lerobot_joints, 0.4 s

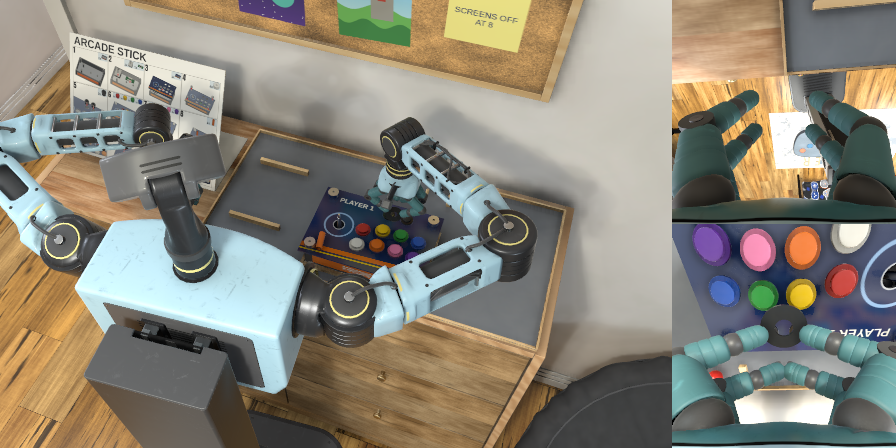R joints 98 58 -101 108 92 -85 -34, 461 -241 120, 1 -1 -100, 11 99 -1, 23, tips 18 -19 109, 19 20 109, -19 6 108, -19 -6 108. L joints 114 69 -107 138 -80 88 -33, 333 213 160, 0 0 -100, -17 -98 0, 44, tips 18 30 131, 19 -30 132, -19 -30 131, -19 30 131. Torso joints 809. Base. Camera -392 -354 1227, 57 17 -81, 26 -96 -1
{"right_j1.pos": 98.5, "right_j2.pos": 57.5, "right_j3.pos": -101.1, "right_j4.pos": 107.9, "right_j5.pos": 92.4, "right_j6.pos": -84.7, "right_j7.pos": -33.6, "right_grip.pos": 21, "right_thumb_x.pos": 18.5, "right_thumb_y.pos": -19.5, "right_thumb_z.pos": 109.3, "right_index_x.pos": 18.6, "right_index_y.pos": 19.6, "right_index_z.pos": 109.3, "right_middle_x.pos": -18.6, "right_middle_y.pos": 6.4, "right_middle_z.pos": 107.8, "right_ring_x.pos": -18.6, "right_ring_y.pos": -6.4, "right_ring_z.pos": 107.8, "left_j1.pos": 113.6, "left_j2.pos": 68.9, "left_j3.pos": -106.6, "left_j4.pos": 137.5, "left_j5.pos": -80.4, "left_j6.pos": 87.7, "left_j7.pos": -32.7, "left_grip.pos": 40, "left_thumb_x.pos": 18.5, "left_thumb_y.pos": 30.3, "left_thumb_z.pos": 131.2, "left_index_x.pos": 18.6, "left_index_y.pos": -30.4, "left_index_z.pos": 131.5, "left_middle_x.pos": -18.6, "left_middle_y.pos": -30.2, "left_middle_z.pos": 131.3, "left_ring_x.pos": -18.6, "left_ring_y.pos": 30.3, "left_ring_z.pos": 130.8, "t1.pos": 808.9, "forward.pos": 0.0, "left.pos": 0.0, "turn_left.pos": 0.0}

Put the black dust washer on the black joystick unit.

{"right_j1.pos": 98.3, "right_j2.pos": 41.1, "right_j3.pos": -99.2, "right_j4.pos": 108.9, "right_j5.pos": 94.6, "right_j6.pos": -84.2, "right_j7.pos": -41.1, "right_grip.pos": 7, "right_thumb_x.pos": 18.4, "right_thumb_y.pos": -15.9, "right_thumb_z.pos": 107.4, "right_index_x.pos": 18.6, "right_index_y.pos": 14.3, "right_index_z.pos": 106.4, "right_middle_x.pos": -18.6, "right_middle_y.pos": 4.6, "right_middle_z.pos": 106.3, "right_ring_x.pos": -18.6, "right_ring_y.pos": -4.4, "right_ring_z.pos": 106.1, "left_j1.pos": 113.7, "left_j2.pos": 69.0, "left_j3.pos": -106.4, "left_j4.pos": 137.5, "left_j5.pos": -80.2, "left_j6.pos": 87.8, "left_j7.pos": -32.8, "left_grip.pos": 40, "left_thumb_x.pos": 18.5, "left_thumb_y.pos": 30.5, "left_thumb_z.pos": 131.2, "left_index_x.pos": 18.6, "left_index_y.pos": -30.7, "left_index_z.pos": 131.5, "left_middle_x.pos": -18.6, "left_middle_y.pos": -30.5, "left_middle_z.pos": 131.3, "left_ring_x.pos": -18.6, "left_ring_y.pos": 30.6, "left_ring_z.pos": 130.9, "t1.pos": 807.7, "forward.pos": 0.0, "left.pos": 0.1, "turn_left.pos": 0.0}
